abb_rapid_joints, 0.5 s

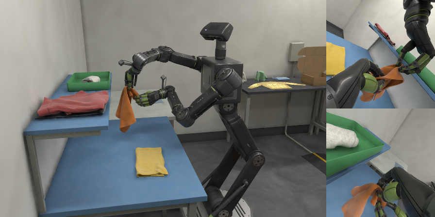R joints 109 -6 -102 56 74 -115 129, 577 -40 1162, 16 -9 -98, 25 -96 13, 6, tips 13 36 125, 21 57 126, 4 57 126, -12 51 122, -28 53 109. L joints 46 -5 -73 95 -45 -110 158, 528 -48 1092, 97 -23 -12, -23 -97 0, 0, tips 16 -43 122, 21 -59 125, 4 -58 124, -13 -55 122, -28 -58 109. Torso joints 478. Base. Camera 624 1635 1574, -14 -94 -31, -99 16 -1
T_ROB_R: MoveAbsJ [108.9,-5.6,-101.8,56.1,74.2,-114.8,128.6], vmax, fine, tool0;
T_ROB_R: g_MoveTo 6.4;
T_ROB_R: Set_thumb [13.4,35.8,124.9];
T_ROB_R: Set_index [21.0,56.9,125.7];
T_ROB_R: Set_middle [4.1,57.5,125.5];
T_ROB_R: Set_ring [-12.4,50.8,121.8];
T_ROB_R: Set_little [-27.5,52.7,109.4];
T_ROB_L: MoveAbsJ [46.3,-4.6,-73.2,94.8,-45.1,-109.5,158.1], vmax, fine, tool0;
T_ROB_L: g_MoveTo 0.4;
T_ROB_L: Set_thumb [16.2,-43.0,122.2];
T_ROB_L: Set_index [21.4,-58.7,124.9];
T_ROB_L: Set_middle [3.8,-58.0,124.2];
T_ROB_L: Set_ring [-12.7,-55.3,121.6];
T_ROB_L: Set_little [-27.8,-57.5,109.2];
Set_torso [478.0];
Set_base [0.0,0.0,0.0];

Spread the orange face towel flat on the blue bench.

T_ROB_R: g_MoveTo 12.9;
T_ROB_R: Set_thumb [15.1,32.3,124.6];
T_ROB_R: Set_index [21.0,61.5,125.7];
T_ROB_R: Set_middle [4.1,61.6,125.6];
T_ROB_R: Set_ring [-12.4,61.0,121.7];
T_ROB_R: Set_little [-27.5,62.4,109.4];
T_ROB_L: MoveAbsJ [46.3,-4.5,-73.2,94.8,-45.2,-109.5,158.1], vmax, fine, tool0;
T_ROB_L: g_MoveTo 0.0;
T_ROB_L: Set_thumb [16.0,-48.2,120.0];
T_ROB_L: Set_index [20.3,-52.8,122.8];
T_ROB_L: Set_middle [3.8,-56.6,123.4];
T_ROB_L: Set_ring [-12.7,-54.5,121.5];
T_ROB_L: Set_little [-27.7,-56.7,109.2];
Set_base [-0.2,0.0,0.0];
